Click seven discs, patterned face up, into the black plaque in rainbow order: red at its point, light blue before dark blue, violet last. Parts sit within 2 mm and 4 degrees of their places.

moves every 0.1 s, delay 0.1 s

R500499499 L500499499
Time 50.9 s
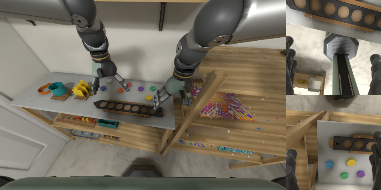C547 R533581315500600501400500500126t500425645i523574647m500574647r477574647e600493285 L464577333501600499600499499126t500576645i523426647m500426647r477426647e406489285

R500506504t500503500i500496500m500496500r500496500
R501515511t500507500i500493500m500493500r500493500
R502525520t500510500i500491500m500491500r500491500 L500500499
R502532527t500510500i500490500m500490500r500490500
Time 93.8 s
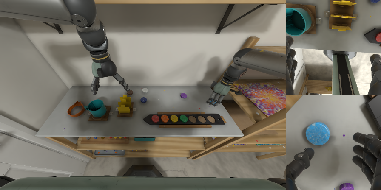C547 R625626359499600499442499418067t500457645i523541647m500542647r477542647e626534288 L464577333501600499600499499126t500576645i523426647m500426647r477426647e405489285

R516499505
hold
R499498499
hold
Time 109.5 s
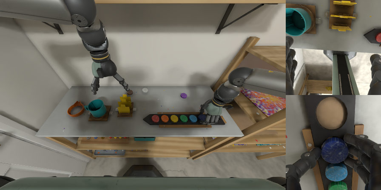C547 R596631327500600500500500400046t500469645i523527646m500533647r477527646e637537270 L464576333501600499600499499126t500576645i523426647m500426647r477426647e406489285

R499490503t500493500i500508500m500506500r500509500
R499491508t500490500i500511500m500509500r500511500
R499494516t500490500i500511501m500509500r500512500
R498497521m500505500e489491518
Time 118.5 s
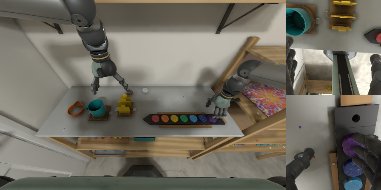C547 R611629337500600500500500400068t500457645i523541646m500543646r477542646e636536272 L464576333501600499600499499126t500576645i523426647m500426647r477426647e406489285

R499514499m500499501
Rr500500501
Rm500498501
hold
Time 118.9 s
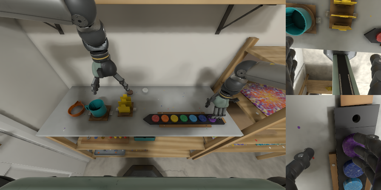C547 R612630338500600498500498400069t500457645i523542646m500543646r477542646e636536275 L464577333501600499600499499126t500576645i523426647m500426647r477426647e406489286

Ri500501502
R500502498t500496500i500505502m500501502r500504502
R500484498t500493500i500509502m500505502r500508502
R499466504t500490500i500514501m500510501r500513501
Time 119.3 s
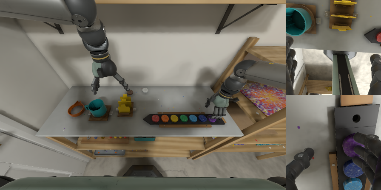C547 R611630337500600497501497400070t500456645i523542647m500544647r477543646e635535275 L464576333501600499600499499126t500576645i523426647m500426647r477426647e406489286

R499453513t500489500i500511499m500510499r500511499
R498456518i500506499r500506499e489479511
R498465519i500502499e487478513
R499479513e489483511
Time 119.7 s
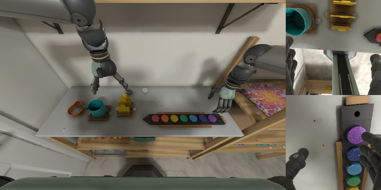C547 R611612343500600500500500400092t500445645i523556647m500554647r477556647e633527275 L464576333501600499600499499126t500576645i523426647m500426647r477426647e405489285

R499490506
hold
R500499498
hold
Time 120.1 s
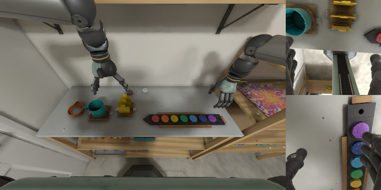C547 R611609345500600500500500400094t500443645i523556647m500555647r477556647e631526276 L464577333501600499600499499126t500576645i523426647m500426647r477426647e405489285

hold
hold
hold
hold
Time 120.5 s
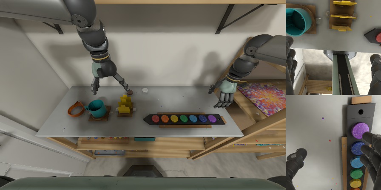C547 R611609345500600500500500400094t500443645i523556647m500555647r477556647e631526276 L464577333501600499600499499126t500576645i523426647m500426647r477426647e406489285

hold
hold
hold
hold
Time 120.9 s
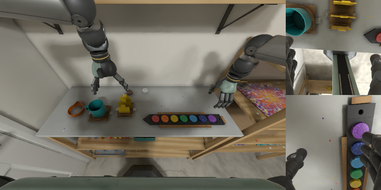C547 R611609345500600500500500400094t500443645i523556647m500555647r477556647e631526276 L464577333501600499600499499126t500576645i523426647m500426647r477426647e405489285

hold
hold
hold
hold
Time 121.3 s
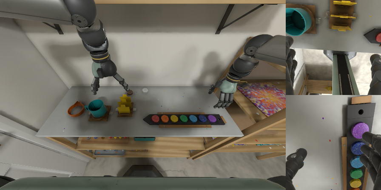C547 R611609345500600500500500400094t500443645i523556647m500555647r477556647e631526276 L464577333501600499600499499126t500576645i523426647m500426647r477426647e405489285

done
